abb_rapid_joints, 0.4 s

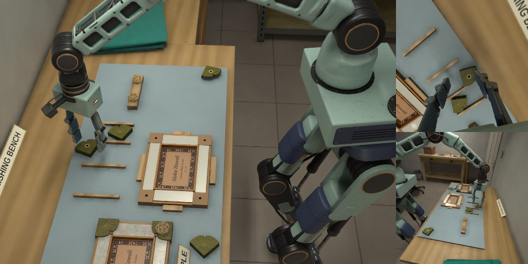R joints 3 59 6 67 -7 54 -55, 661 9 69, 1 0 -100, 86 -51 1, 62. Torso joints 394. Base. Camera 457 893 1037, -6 -67 -74, -100 10 -1
MoveAbsJ [2.6,58.9,6.2,67.2,-6.6,53.9,-55.1], vmax, fine, tool0;
g_MoveTo 62.0;
Set_torso [394.0];
Set_base [0.0,0.0,0.0];

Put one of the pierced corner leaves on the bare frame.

MoveAbsJ [3.1,62.5,6.5,59.8,-6.7,58.2,-56.7], vmax, fine, tool0;
Set_base [-0.1,-0.1,0.0];
